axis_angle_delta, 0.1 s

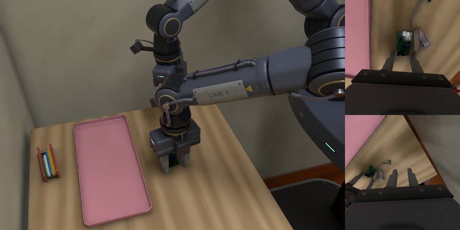R 540 -174 88, -7 4 -100, -56 -83 1, 28. L 581 -3 12, 0 0 -100, -99 -17 0, 43. Camera 748 563 675, -21 -73 -65, -96 28 0

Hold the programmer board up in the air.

left position: 0.0 0.0 0.0; rotation: 0.41 0.91 -0.01 0.1; gripper: 0.3
